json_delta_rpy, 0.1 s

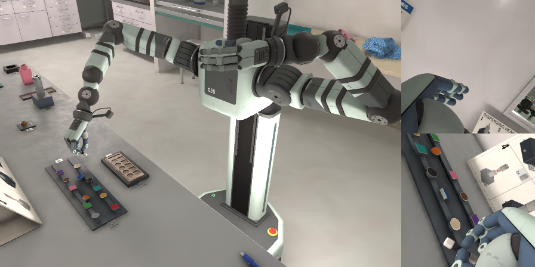R 547 -275 42, 4 2 -100, 94 33 4, 0, tips 15 30 90, 16 45 92, 5 38 54, -9 36 48. L 420 214 479, 37 -93 -4, -93 -37 -2, 81, tips 13 10 103, 18 -89 104, 3 -89 105, -11 -90 102. Base. Camera 926 651 670, -63 -58 -52, -68 73 0

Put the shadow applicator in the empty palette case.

{"right": {"position": {"x": -5.0, "y": 4.6, "z": 0.0}, "rotation": {"roll": 0.3, "pitch": 0.2, "yaw": 4.1}, "grip": 0.01}}
